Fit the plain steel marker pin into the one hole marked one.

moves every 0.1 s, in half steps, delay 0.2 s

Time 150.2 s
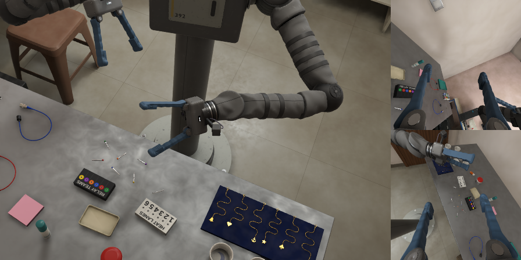C557 R468735461533573441438469427124e382740511 L485753407411500454474417549124e622766457

L508642498513478436500e454492477
L514636509511484434500e454490477
L522628518510490432500e457490478
L530618524508494433500e457490480
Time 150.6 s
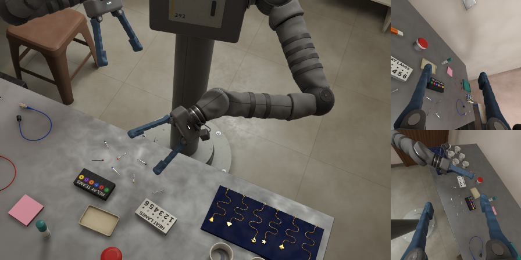C557 R468735461533573441438469427124e382740511 L484774404423528444445426538124e616766454

L535606530507498435500e459490482
L540594533505502438500e462490483
L541582532504504442500e464490485
L539568531503506446500e467490487
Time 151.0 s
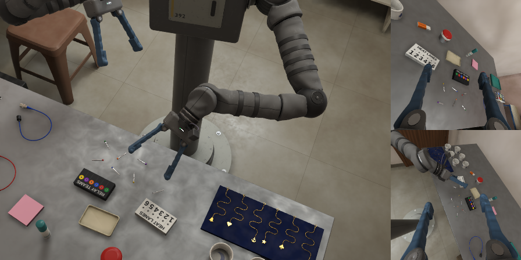C557 R468735461533573441438469427124e382740511 L489795408443559443418452532124e608764451

L539558529504508450500e469492488
L536548525503508454500e471492490
L534538524502508459500e474494491
L529530521501508465500e478494492
